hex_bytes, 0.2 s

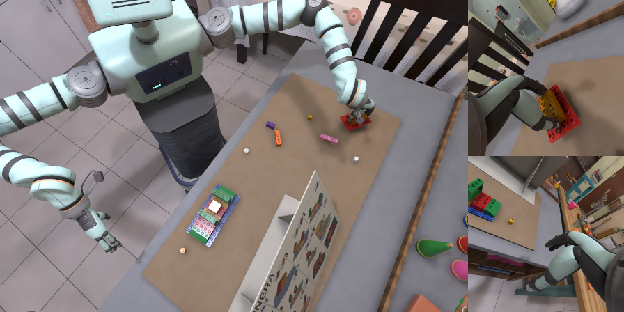R -381 669 104, 0 100 0, 51 0 -86, 76, tips 12 -5 104, 17 84 105, 4 84 105. L 411 749 512, 2 100 0, -91 2 -41, 57, tips 7 -8 104, 18 -77 107, 4 -78 105. Base. Camera 819, -5 90 44, 100 6 0

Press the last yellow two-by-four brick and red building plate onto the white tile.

8008008008008008000C98008008008008008008008008008068547D47FD80288F7AF800800800800800800800800800800800800
